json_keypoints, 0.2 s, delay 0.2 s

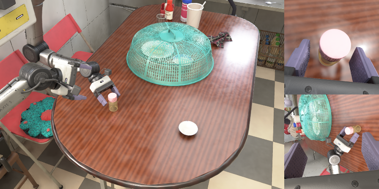R 444 -94 328, 43 72 -55, 4 -62 -78, 94. L 425 121 58, 77 -35 -54, -42 -91 0, 68. Base. Camera 888 -699 925, -26 70 -67, 93 36 1
{"right": {"points": [392.5, -180.1, 394.4, 441.1, -58.4, 372.8, 446.2, -129.6, 283.9]}, "left": {"points": [332.6, 162.9, 122.0, 406.1, 80.4, 57.7, 443.1, 160.7, 57.7]}, "base": [0.0, 0.0, 0.000]}

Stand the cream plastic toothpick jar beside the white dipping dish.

{"right": {"points": [392.7, -180.6, 394.6, 441.4, -58.9, 372.9, 446.5, -130.1, 284.1]}, "left": {"points": [343.5, 157.2, 105.1, 417.2, 75.2, 40.8, 453.7, 154.5, 40.7]}}
